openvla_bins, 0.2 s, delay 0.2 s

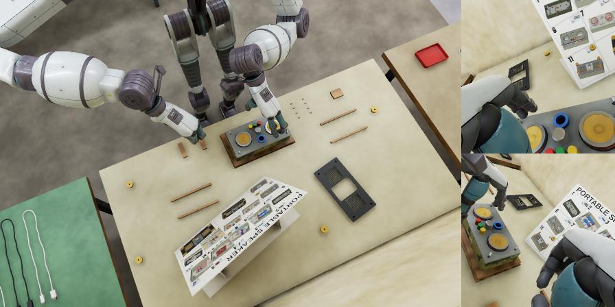R -140 -65 1074, 1 31 95, 86 49 -16, 2, tips 24 42 133, 27 74 135, 9 55 93. L 116 -120 1174, 1 36 93, -71 -66 26, 119, tips 21 14 151, 30 -129 154, 5 -130 154. Base. Camera 1185, -1 -31 -95

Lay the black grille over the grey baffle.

128 128 128 128 128 128 5 128 128 128 128 128 128 128 128 128 151 145 119 130 137 155 255 128 128 128 128 128 128 128 128 128 128 128 128
